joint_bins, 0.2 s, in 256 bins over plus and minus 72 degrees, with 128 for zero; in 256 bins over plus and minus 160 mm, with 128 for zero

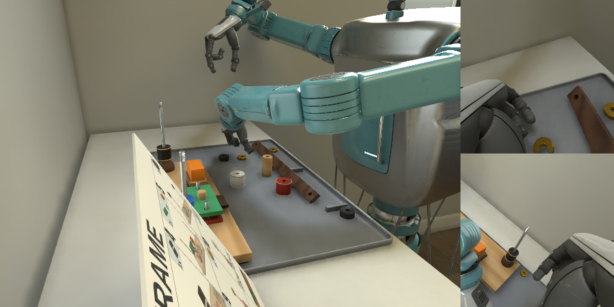R joints 125 64 -84 126 89 -76 61, 468 -201 267, -3 19 -98, 99 15 0, 27, tips 15 17 124, 15 76 125, 6 43 74. L joints 93 0 -97 76 110 -44 -4, 421 -169 34, -40 -10 -91, -25 97 1, 24, tips 16 -20 106, 16 -74 108, 6 -44 75. Torso joints 211. Base. Camera 708 698 384, -26 -89 -37, -96 28 -1

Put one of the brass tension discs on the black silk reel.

128 128 128 128 128 128 128 72 128 128 128 128 128 128 128 128 128 125 127 127 126 127 129 126 63 128 128 128 128 128 128 128 128 128 128 128 128 128
